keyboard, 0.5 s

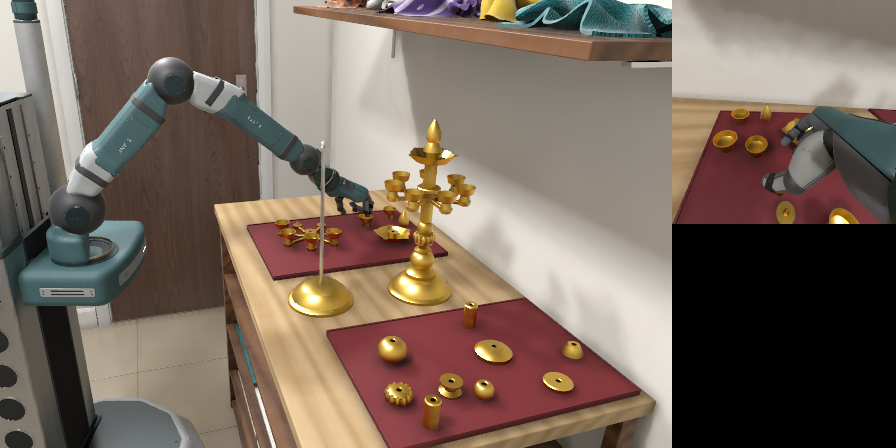R 67 550 1399, 10 87 49, 98 -1 -19, 32, tips 15 14 124, 15 79 125, 7 43 74. Base. Camera 619, 1 39 92, 100 -3 0

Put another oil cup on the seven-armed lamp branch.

> d19 f2 w3
